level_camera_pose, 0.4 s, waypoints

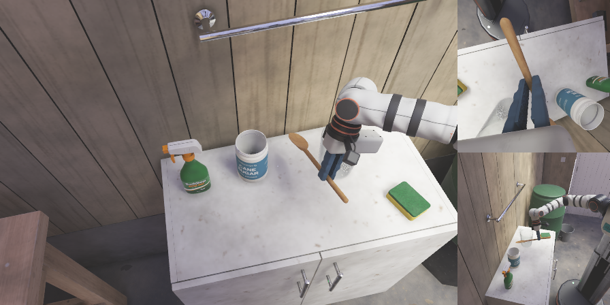R 175 709 423, -24 91 -34, -93 -31 -18, 10. Camera 900, -7 82 58, 100 8 0
R544677356476591466407469482010

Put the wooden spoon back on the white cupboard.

R550691346491595471422475442000
